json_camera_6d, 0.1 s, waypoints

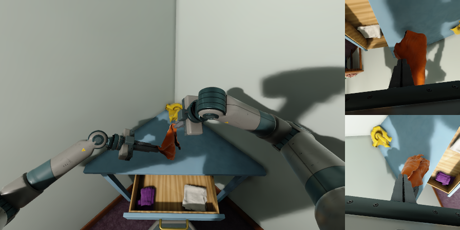R 20 42 623, -32 28 91, 5 96 -28, 2. L -77 163 705, 86 25 44, -9 -78 62, 2. Base. Head 0 49. Camera 1596, 0 -66 -75
{"right": {"position": [0.020, 0.042, 0.623], "rotation": [0.947, 0.043, 0.319, 0.051, 0.958, -0.281], "gripper": 0.002}, "left": {"position": [-0.077, 0.163, 0.705], "rotation": [-0.497, 0.574, 0.650, -0.086, -0.778, 0.622], "gripper": 0.002}, "base": [0.000, 0.000, 0.000], "head": [0.000, 0.848]}

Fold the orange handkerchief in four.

{"right": {"position": [0.020, 0.042, 0.622], "rotation": [0.946, 0.045, 0.322, 0.050, 0.958, -0.283], "gripper": 0.000}, "left": {"position": [-0.077, 0.162, 0.705], "rotation": [-0.500, 0.573, 0.649, -0.083, -0.778, 0.623], "gripper": 0.003}, "base": [0.000, 0.001, 0.000], "head": [-0.005, 0.847]}
